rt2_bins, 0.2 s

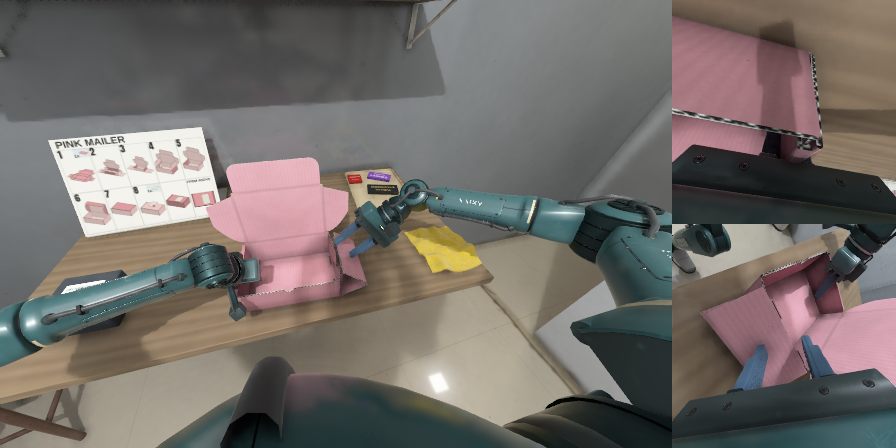R 486 -145 93, 6 75 -66, 26 63 73, 48. L 504 120 25, 50 -4 -86, 7 100 0, 9. Base. Head -14 41. Camera 109 -21 516, 73 -18 -66, -25 -97 0

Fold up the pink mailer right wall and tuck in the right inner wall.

0 135 149 127 105 123 133 144 128 128 128 128 128 128 255 128 128 128 128 128
